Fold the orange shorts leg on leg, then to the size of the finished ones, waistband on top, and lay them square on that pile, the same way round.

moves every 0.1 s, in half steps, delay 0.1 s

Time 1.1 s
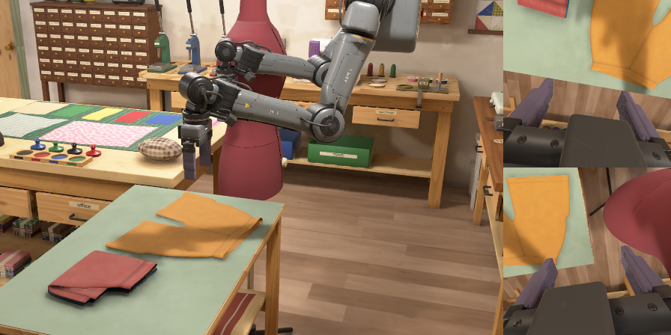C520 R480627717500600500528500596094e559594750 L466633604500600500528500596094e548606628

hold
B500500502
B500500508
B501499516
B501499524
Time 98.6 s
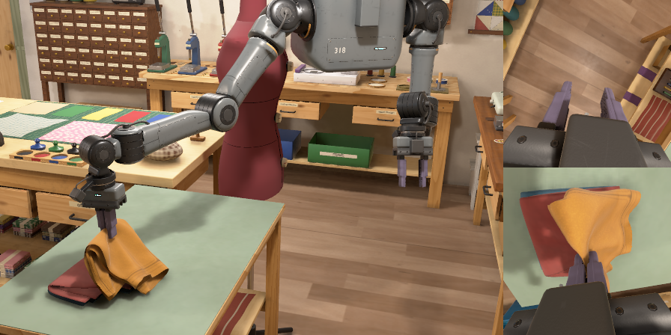C520 R413665575506600498597493475007e476604637 L608648615501594466400500498044e635631711

Re500540500 L500542500e502540500
Re498538500 L500544500e502540500
Re498538500 L500544500e502540500
Re496536499 L500542500e500540500
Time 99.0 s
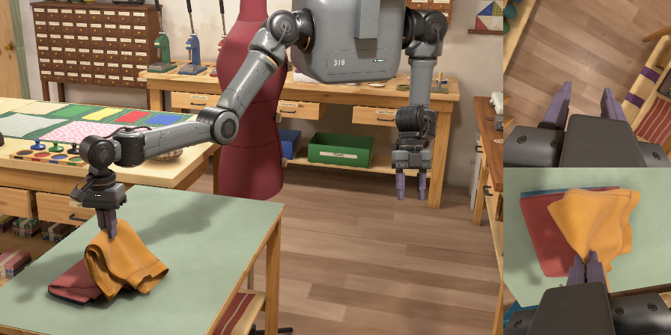C520 R413665575506600498597494475007e476613637 L608658615501594466400500498044e636640712

Re495536497 L500540500e500540500
Re495536497 L500540500e500540500
Re495534497 L500540500e500540500
Re495534497 L500536500e498540498
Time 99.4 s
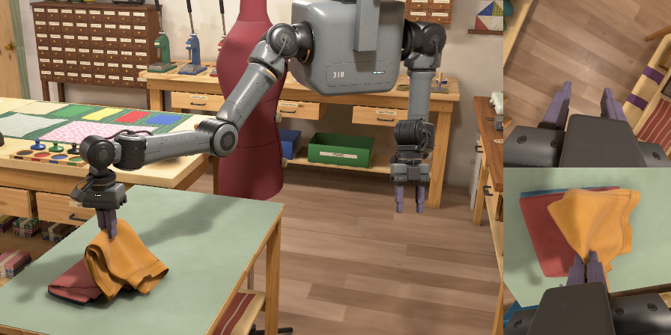C520 R413665575506600498597493475007e475621637 L608667615501594466400500498044e636649712

R500500500e495534495 L500534500e496540499
Re495530495 L500530500e495538497
Re495524495 L500526500e498532498
Re497518497 L500522498e500524498
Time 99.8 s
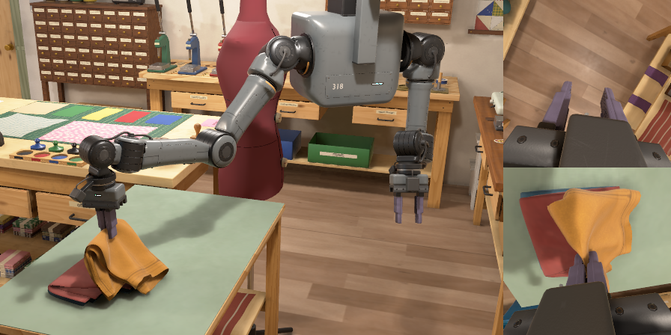C520 R413665575506600498597493475007e474628636 L608674615500594466400500498044e635657711

Re497514497 L500520498e500518500
Re497510497 L500516500e500514500
R500502500 L500512500e500510500
Le500506500
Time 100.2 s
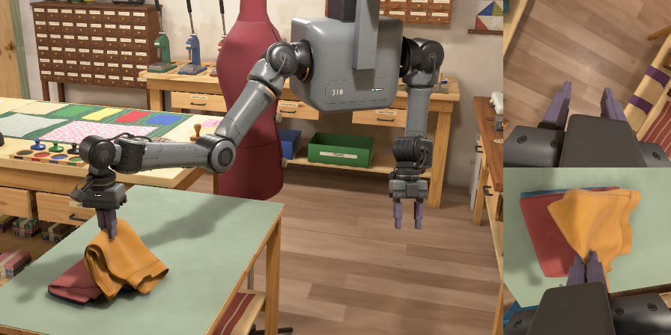C520 R413665575506600498597493475007e474631636 L608678615501594466400500498044e635660711

hold
L498500500
hold
hold
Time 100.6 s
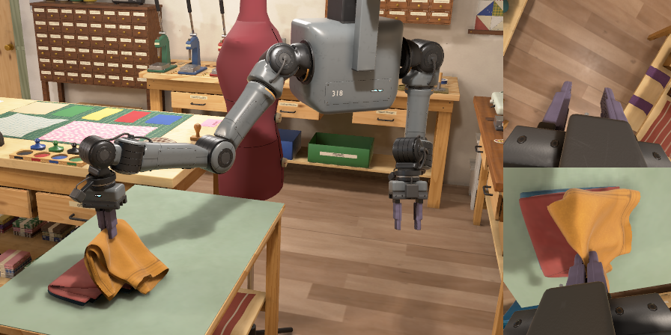C520 R413665575506600498597493475007e474631636 L608678615500594466400500498044e635661711

hold
R494502501502500498500
R488504501501500496500
R484504501
R482506504500500498500
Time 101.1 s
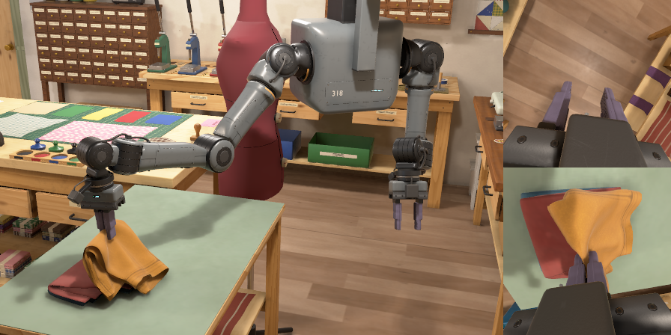C520 R411665575508600498597492475007e472629635 L608678615500594466400500498044e635661711

R483510506500500498500
R480510504498502498500
R478510503498502498500
R478512503500500498500
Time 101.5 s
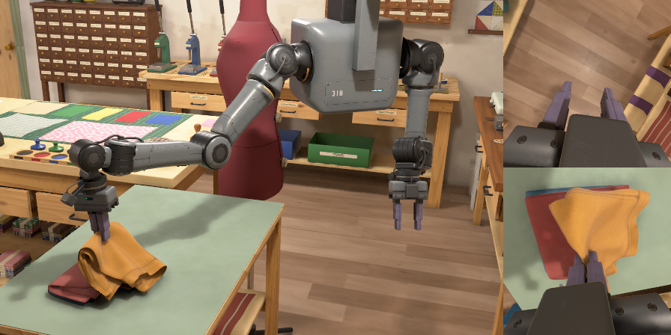C520 R407668576510600497596490475007e470627635 L608678615500594466400500498044e635661711

R477514505500500498500
R479516505500500498500
R480516504500500498500
R480516502
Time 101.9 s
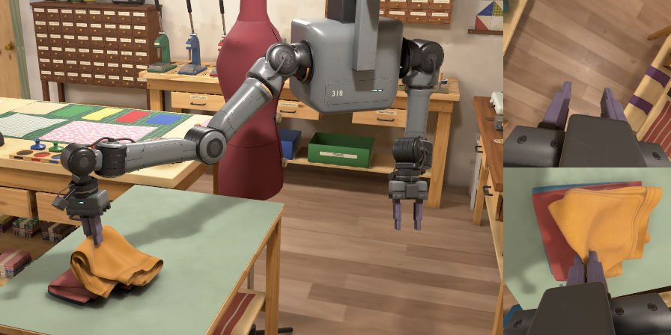C520 R402671577511599497596488475007e467623634 L608678615500594466400500498044e635661711

R480518502
R482518504
R486520503500500498500
R488520503
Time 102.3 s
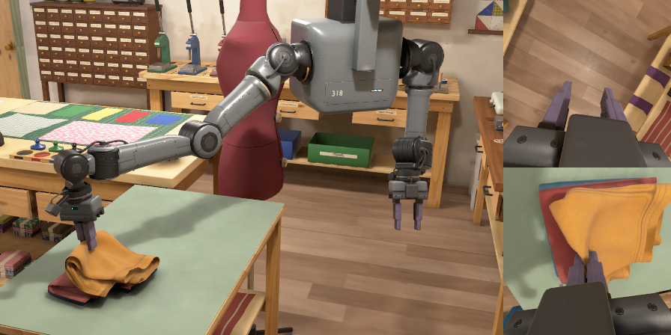C520 R398675578512599497596488475007e463618634 L608678615500594466400500498044e635661711

R488518503
R490516502
R494514501
R494512501
